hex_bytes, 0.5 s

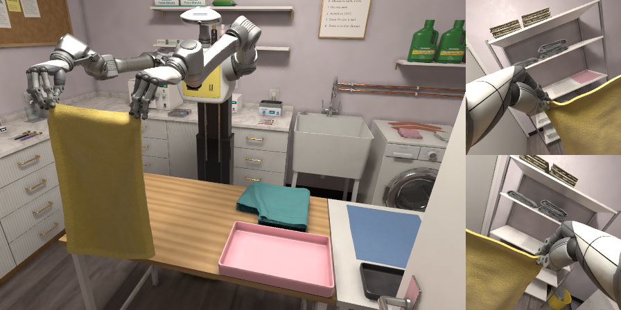R -504 191 784, 10 89 -45, -23 -42 -88, 0, tips 17 43 135, 26 54 136, 6 52 136, -11 51 131. L -243 191 715, -40 86 -31, 23 42 88, 0, tips 17 -42 135, 25 -53 135, 7 -54 137, -11 -51 131. Base. Camera 730, 1 40 92, 100 -2 0

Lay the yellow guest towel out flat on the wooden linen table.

7896FEA28800800800FFF800800800800800800800800800800800800752910A19800800800FFF800800800800800800800800800800800800800800800
